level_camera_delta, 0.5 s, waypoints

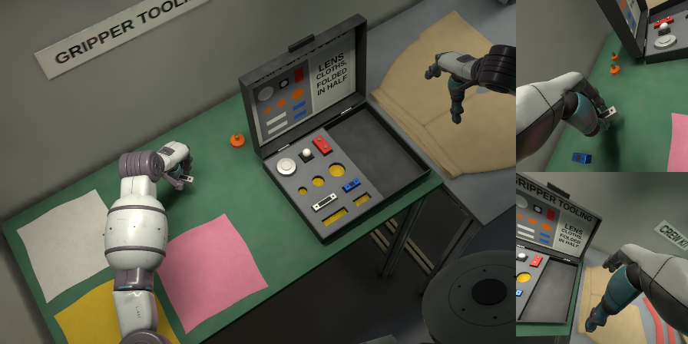R 416 1162 867, 0 100 0, -27 0 96, 119, tips 21 -14 152, 30 130 154, 6 130 155. L -278 1410 790, 0 100 0, -32 0 -95, 13, tips 22 -40 153, 30 -74 155, 6 -74 154. Base. Camera 1490, -4 87 49, 100 4 0

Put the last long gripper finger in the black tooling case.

R500500500 L683471439500456500487t501488497i500507498m500504499
